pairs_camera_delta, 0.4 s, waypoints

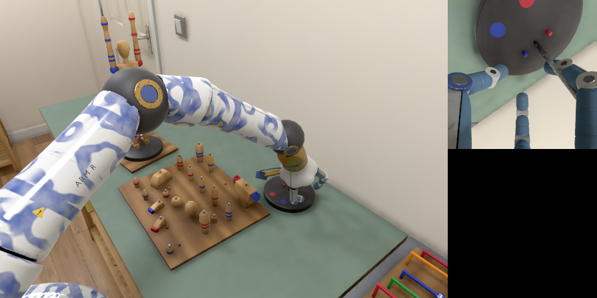R 216 104 856, 35 51 79, 43 -83 34, 50, tips 0 -30 146, 35 19 148, -26 15 147. Base. Camera 624, -1 -83 -56

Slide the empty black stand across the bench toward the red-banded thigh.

position x=+15 y=+31 z=-46 rotation rx=+0.2 ry=+10.7 rz=+7.6 grip=-19 thumb thumb_x=+0 thumb_y=+0 thumb_z=+0 index index_x=-22 index_y=-13 index_z=-5 middle middle_x=+0 middle_y=+0 middle_z=+1
